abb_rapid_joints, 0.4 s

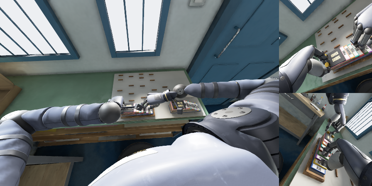R joints 27 81 -65 129 109 -19 -60, 336 -173 63, 12 32 -94, 31 89 34, 15, tips 15 32 124, 24 62 125, 6 62 125, -10 40 66, -21 39 59. L joints 67 18 -92 130 30 -99 91, 369 -26 106, 0 0 -100, -97 25 1, 13, tips 14 -30 125, 24 -57 126, 6 -58 126, -10 -40 66, -22 -39 60. Torso joints 697. Base. Head -23 55. Camera 116 -29 598, 53 -22 -82, -39 -92 0
T_ROB_R: MoveAbsJ [27.4,80.6,-65.3,129.1,108.9,-18.9,-59.8], vmax, fine, tool0;
T_ROB_R: g_MoveTo 14.7;
T_ROB_R: Set_thumb [15.0,32.0,124.1];
T_ROB_R: Set_index [24.0,61.6,125.4];
T_ROB_R: Set_middle [6.4,61.8,125.4];
T_ROB_R: Set_ring [-9.9,40.3,65.7];
T_ROB_R: Set_little [-21.4,39.3,59.3];
T_ROB_L: MoveAbsJ [67.2,18.3,-92.2,129.8,30.4,-99.1,91.1], vmax, fine, tool0;
T_ROB_L: g_MoveTo 12.5;
T_ROB_L: Set_thumb [14.4,-30.3,125.1];
T_ROB_L: Set_index [23.9,-57.3,126.4];
T_ROB_L: Set_middle [6.3,-58.4,125.9];
T_ROB_L: Set_ring [-10.0,-40.3,65.9];
T_ROB_L: Set_little [-21.6,-38.7,59.8];
Set_torso [696.8];
Set_base [0.0,0.0,0.0];
Set_head [-22.9,54.9];

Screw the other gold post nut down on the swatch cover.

T_ROB_R: MoveAbsJ [27.8,80.1,-65.7,128.8,107.5,-19.5,-58.2], vmax, fine, tool0;
T_ROB_R: g_MoveTo 18.5;
T_ROB_R: Set_thumb [14.6,31.4,124.6];
T_ROB_R: Set_index [23.4,61.7,126.0];
T_ROB_R: Set_middle [6.8,68.8,128.4];
T_ROB_R: Set_ring [-10.2,40.4,65.7];
T_ROB_R: Set_little [-21.0,39.4,59.3];
T_ROB_L: MoveAbsJ [71.2,26.2,-94.0,131.0,34.6,-79.1,72.1], vmax, fine, tool0;
T_ROB_L: g_MoveTo 0.0;
T_ROB_L: Set_thumb [16.7,-50.3,118.0];
T_ROB_L: Set_index [22.2,-48.4,122.1];
T_ROB_L: Set_middle [5.4,-51.0,121.4];
T_ROB_L: Set_ring [-10.0,-40.3,63.4];
T_ROB_L: Set_little [-20.6,-39.7,57.8];
Set_torso [695.5];
Set_base [0.1,0.1,0.0];
